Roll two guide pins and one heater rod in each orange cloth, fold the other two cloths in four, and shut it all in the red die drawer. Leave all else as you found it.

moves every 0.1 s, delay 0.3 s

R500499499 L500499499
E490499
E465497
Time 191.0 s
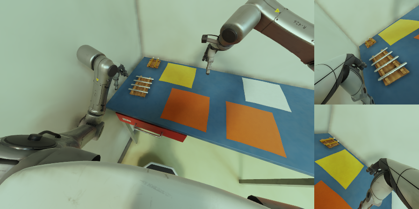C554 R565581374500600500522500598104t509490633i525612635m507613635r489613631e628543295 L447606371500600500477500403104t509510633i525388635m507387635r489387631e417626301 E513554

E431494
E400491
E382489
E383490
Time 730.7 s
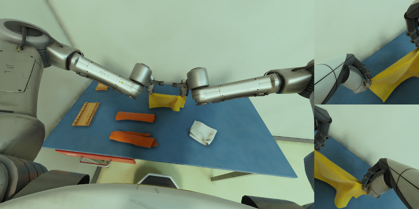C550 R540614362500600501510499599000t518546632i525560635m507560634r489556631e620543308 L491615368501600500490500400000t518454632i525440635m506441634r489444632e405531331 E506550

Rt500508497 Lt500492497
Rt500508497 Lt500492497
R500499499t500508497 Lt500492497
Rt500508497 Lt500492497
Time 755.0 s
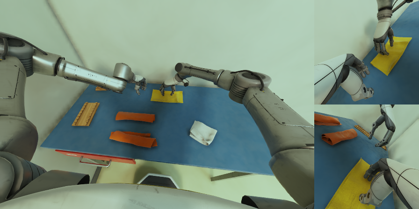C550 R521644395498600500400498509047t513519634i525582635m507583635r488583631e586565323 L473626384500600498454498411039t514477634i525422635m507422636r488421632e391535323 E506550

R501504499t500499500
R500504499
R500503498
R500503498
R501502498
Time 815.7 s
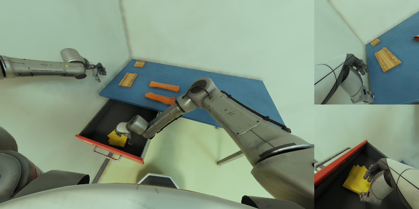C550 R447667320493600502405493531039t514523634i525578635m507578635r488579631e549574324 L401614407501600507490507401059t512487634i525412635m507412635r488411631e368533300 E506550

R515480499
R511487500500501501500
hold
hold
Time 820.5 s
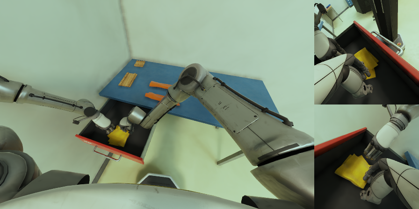C550 R451671331510599497405510531030t515528634i525574635m507574636r488574631e537560325 L411670331476597508409474532024t515469634i525430635m506429635r489429631e368542302 E506550

L501498498
hold
L501498498
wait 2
R501503499 L503504498500503500500
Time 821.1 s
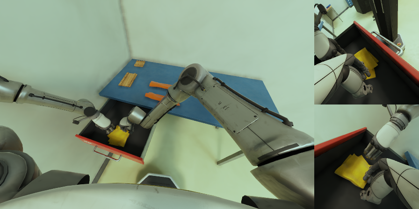C550 R451671331510599497405510531030t515528634i525574635m507574636r488574631e537560325 L411670331476597508409474532024t515469634i525430635m506429635r489429631e368542302 E506550

R501508499e499511498 L505508497500506500500
R501509499e500514498 L505509497500507500500
R501507499e501512498 L504508498500507500500
R501505499e500509498 L503507498500505500500
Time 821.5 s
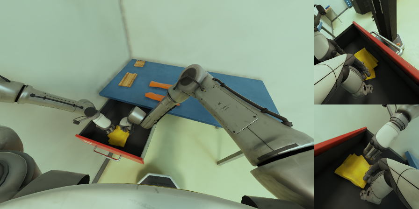C550 R451672331510599497405510531030t515528634i525574635m507574636r488574631e537560325 L411672331476597509410475535024t515469634i525430635m506429635r489429631e368543303 E506550

R501504499e498507498 L502505499501503500500
R501504499e499506498 L501504498
R501504498e500507498 L501504498
Re501507499 L501503499
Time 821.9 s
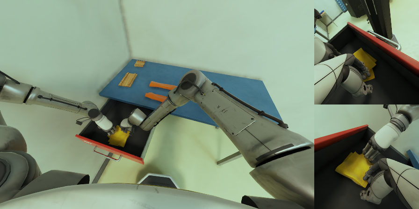C550 R451676331510599497405510530030t515528634i525574635m507574636r488574631e538565324 L412676331477597511413475543024t515469634i525430635m506429635r489429631e370547305 E506550

R501501499e501506499 L501501499
Re500504499 L501500499
hold
hold
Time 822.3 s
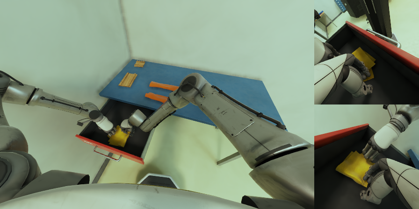C550 R451678331510599497405510531030t515528634i525574635m507574636r488574631e539568324 L413678331477597511413475543024t515469634i525430635m506429635r489429631e371548306 E506550

hold
hold
R501500499 L501500499
R501501499
R501501499 L501500498
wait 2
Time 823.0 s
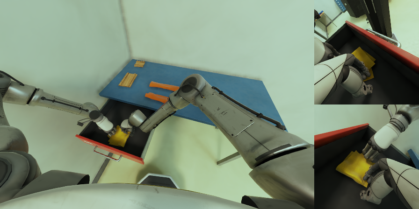C550 R451678331510599497405510531030t515528634i525574635m507574636r488574631e539570323 L412678331477597512413474543024t515469634i525430635m506429635r489429631e371549306 E506550

L501499499
hold
hold
R501500499
hold
R501500499
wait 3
R501501499 L501500499
R501503499m500500499 L501501499
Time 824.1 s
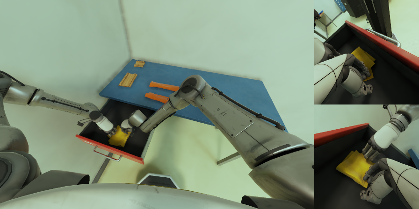C550 R451679331509600497405510530030t515528634i525573635m507574636r488574631e540570323 L412679331477597512413474543024t515469634i525430635m506429635r489429631e371549306 E506550

hold
Ri500501501 Li500499500
Ri500502501
Rm500500501
hold
Ri501503501 L500499498500499501500i501498501
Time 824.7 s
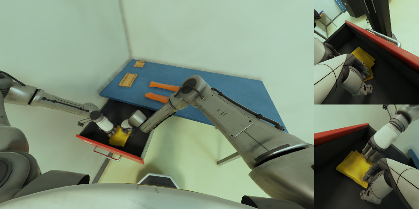C550 R451679331509600497405509530029t515528634i525572635m507574635r488574631e539571323 L412679331477597511413475543023t515469634i525430635m506429635r489429631e371549307 E506550

R502501499 L500499497500498501500
L501499495500497500500
Ri500503501 L501499494500497500500
R501502498500500499500 L501499494500497500500
Ri500504500 L502499495500497500500
L502500495500497500500
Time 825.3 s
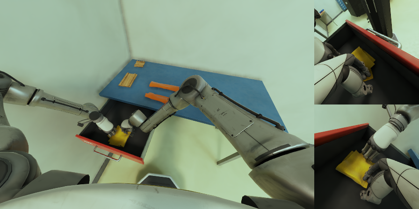C550 R451679331509600497405509530029t515528634i525573635m507574636r488574631e540571323 L412679330477597511412474541023t515469634i525430635m506429635r489429631e371549306 E506550

L502500494500497500500
Ri500504501 L501500494500497500500
L501499494500496500500i500497500
L502499494500496500500
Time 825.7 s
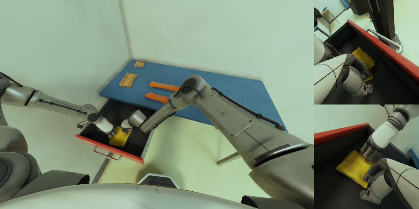C550 R451679331509600497405510531030t515528634i525573635m507574635r488574631e539570323 L413679328476597509411475537024t515469634i525430635m506429635r489429631e370549305 E506550

Rm500500499 L502500495501497500500
Li500498501
L501499498
L501499498
